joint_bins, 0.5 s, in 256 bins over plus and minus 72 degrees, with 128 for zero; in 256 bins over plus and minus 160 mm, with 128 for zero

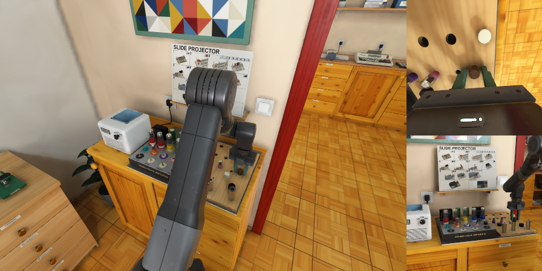R joints 43 51 76 0 53 7, 428 -433 37, 0 0 -100, -76 -65 0, 35. Torso joints 480. Base. Camera -87 -36 689, 75 -31 -58, -38 -92 0

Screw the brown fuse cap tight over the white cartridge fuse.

128 128 128 128 128 128 0 128 128 128 128
